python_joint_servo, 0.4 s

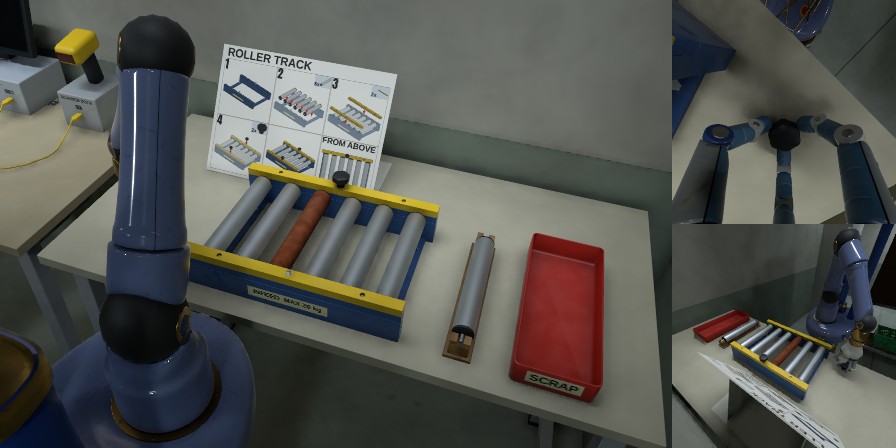R joints -10 31 32 121 -27 36 -39, 371 230 24, -1 0 -100, -16 99 0, 34, tips 0 -24 147, 22 13 146, -22 13 146. Torso joints 537. Base. Camera -332 -387 841, 72 24 -65, 33 -94 2
arm.servo_j([-0.166, 0.538, 0.556, 2.111, -0.476, 0.621, -0.677])
arm.gripper.move(0.034)
arm.move_thumb(0.000, -0.024, 0.147)
arm.move_index(0.022, 0.013, 0.146)
arm.move_middle(-0.022, 0.013, 0.146)
torso.move(0.537)
base.move(0.000, 0.000, 0.000)

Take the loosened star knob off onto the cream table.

arm.servo_j([-0.165, 0.538, 0.556, 2.111, -0.476, 0.620, -0.678])
arm.gripper.move(0.049)
arm.move_thumb(0.000, -0.033, 0.146)
arm.move_index(0.029, 0.017, 0.146)
arm.move_middle(-0.029, 0.016, 0.146)
